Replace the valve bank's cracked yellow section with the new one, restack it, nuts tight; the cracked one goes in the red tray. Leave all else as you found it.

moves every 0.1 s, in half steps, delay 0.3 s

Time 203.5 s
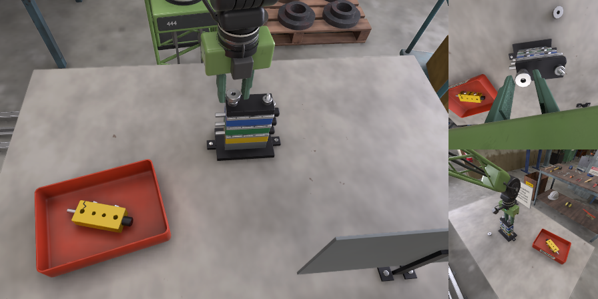C558 R512623354500600500596500528036e490503452

R500500500500420500500
R500500500500420500500
R500500500500418500500
R500500500500418500500
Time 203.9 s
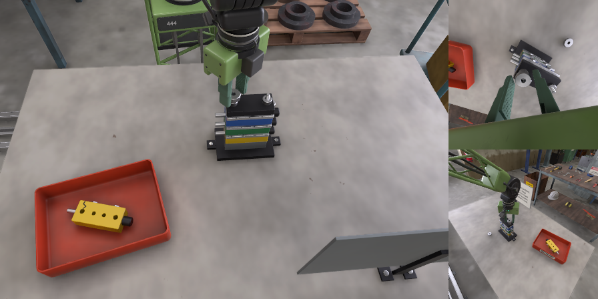C558 R512623354500600500562500579036e490503452

R500500500500418500500
R500500500500418500500
R500500500500418500500
R500500500500418500500
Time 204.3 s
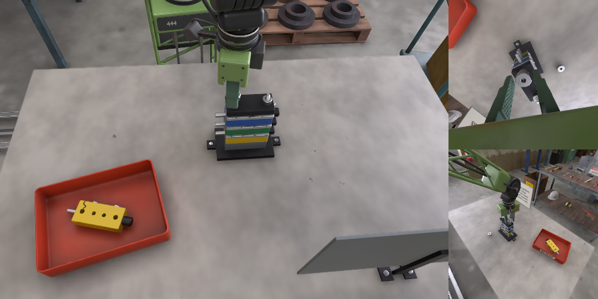C558 R512623354500600500506500600036e490503452

R500500500500418500500
R500500500500418500500
R500500500500418500500
R500500500500418500500
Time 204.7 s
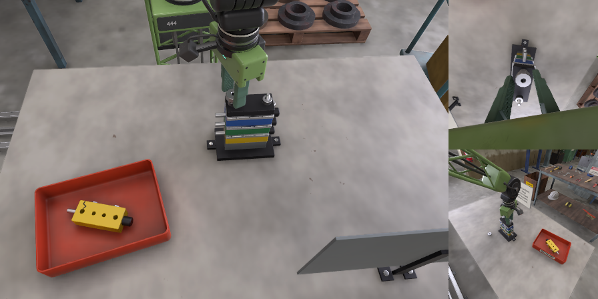C558 R512623354500600500447500585036e490503452

R500500500498418499500
R500500500500418500500
R499500502500424500500
R500502500500452500500
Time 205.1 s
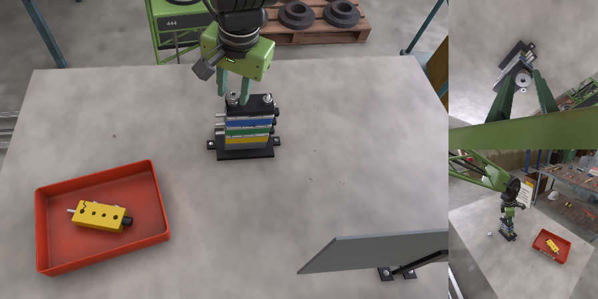C558 R512623354500600500408500539036e491503452

hold
R500498500500498500500
hold
R500500500500502500488
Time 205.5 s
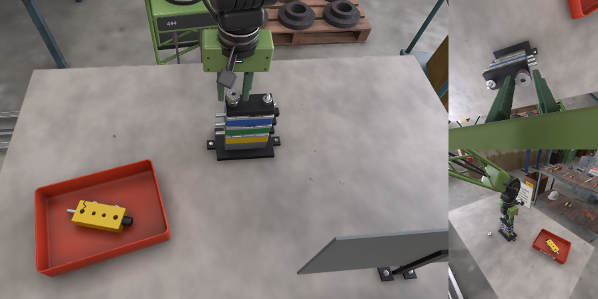C558 R512623354500600500400500495036e491503452

R501500498500512500500
R501500498500526500500
R500500500500550500500
R500500500500572500500
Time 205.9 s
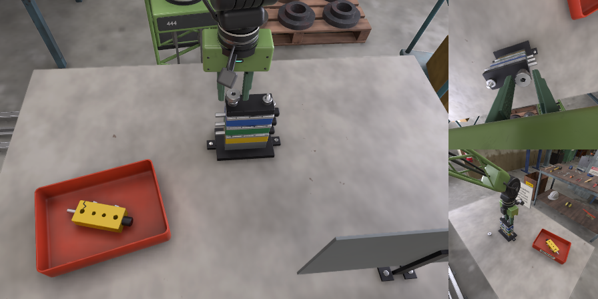C558 R512623354500600500400500497032e490503452

R500500500500580500500
R500500500500582500500
R500500500500582500500
R500500500500582500500
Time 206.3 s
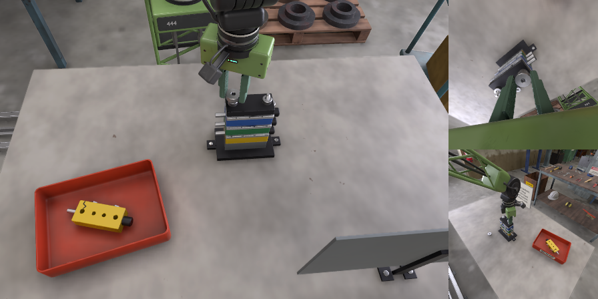C558 R512623354500600500407500537028e491503452

R500500500500582500500
R500500500500582500500
R500500500500582500500
R500500500500582500500
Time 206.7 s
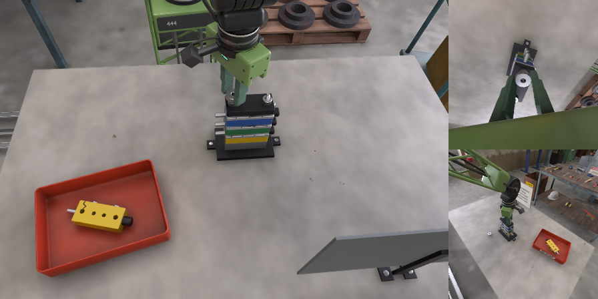C558 R512623354500600500446500584028e490503452

R500500500500582500500
R500500500500582500500
R500500500500582500500
R500500500500582500500
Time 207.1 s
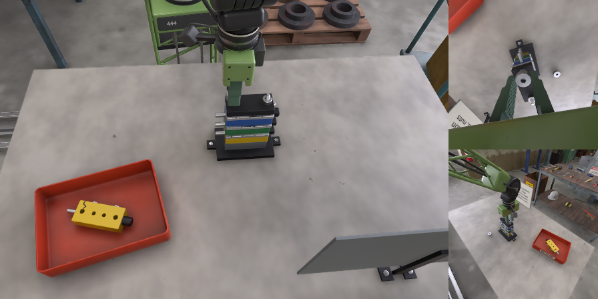C558 R512623354500600500504500600028e490503452

R500500500500582500500
R500500500500582500500
R500500500500582500500
R500500500500582500500
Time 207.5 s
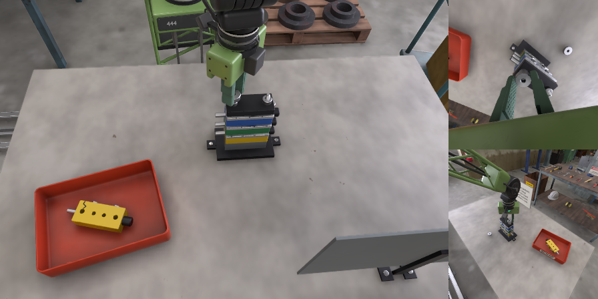C558 R512623354500600500561500579028e490503452

R500500500500582500500
R500500500500582500500
R500500500500582500500
R500500500500582500500
